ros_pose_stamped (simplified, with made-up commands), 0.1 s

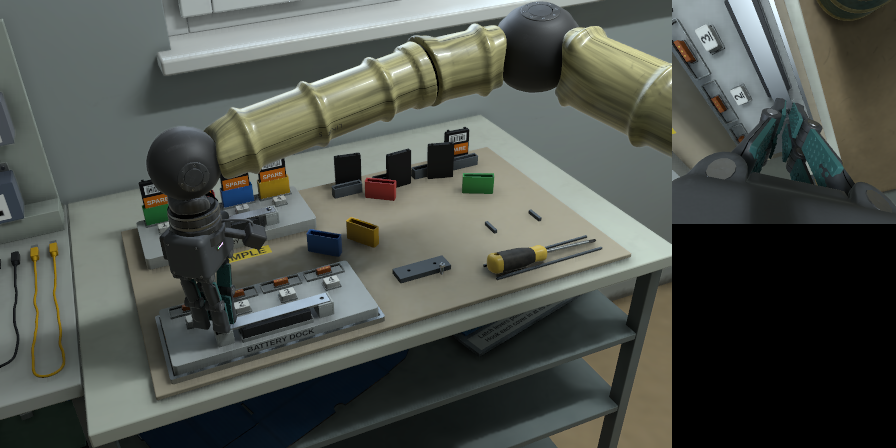R 742 194 77, 0 0 -100, -54 84 0, 8. Base. Camera 71 503 667, 66 -52 -54, -64 -76 -5
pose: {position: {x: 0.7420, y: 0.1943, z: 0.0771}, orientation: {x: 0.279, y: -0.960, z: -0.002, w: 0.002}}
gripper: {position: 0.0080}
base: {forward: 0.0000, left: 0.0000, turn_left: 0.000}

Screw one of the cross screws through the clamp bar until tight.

pose: {position: {x: 0.7419, y: 0.1947, z: 0.0769}, orientation: {x: 0.289, y: -0.957, z: -0.001, w: 0.002}}
gripper: {position: 0.0000}
